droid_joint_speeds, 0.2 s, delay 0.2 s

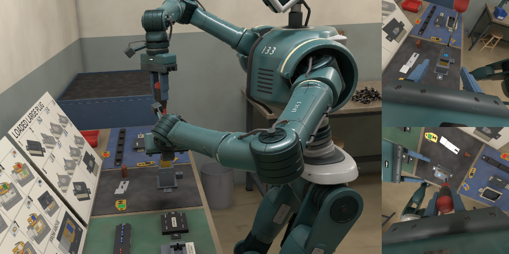R joints 121 22 -103 99 -61 83 37, 412 -38 272, 0 3 -100, 58 -81 -2, 29. L joints 65 54 -78 113 -67 44 -50, 410 58 135, 1 -82 -57, -100 -1 0, 76. Torso joints 426. Base. Camera 451 1126 554, -10 -94 -31, -99 12 -4

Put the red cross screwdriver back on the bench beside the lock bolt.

[-0.16, 0.52, 0.14, 0.13, 0.12, -0.40, 0.16, 1.00, 0.19, 0.02, 0.07, 0.02, 0.04, 0.19, 0.17, 0.33, 0.000, 0.000, 0.000, 0.00]
